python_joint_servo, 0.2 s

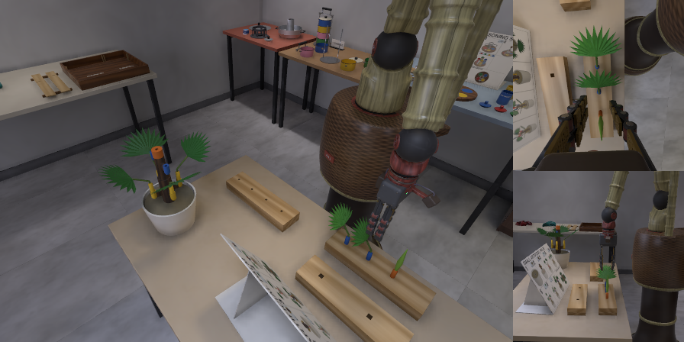R joints -56 12 44 105 1 18 127, 272 358 195, 0 1 -100, -95 -31 0, 44. Torso joints 318. Camera 797 706 827, -30 -71 -64, -92 39 0
arm.servo_j([-0.974, 0.217, 0.777, 1.832, 0.012, 0.308, 2.215])
arm.gripper.move(0.044)
torso.move(0.318)

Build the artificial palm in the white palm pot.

arm.servo_j([-0.979, 0.285, 0.806, 1.789, 0.015, 0.255, 2.199])
arm.gripper.move(0.034)
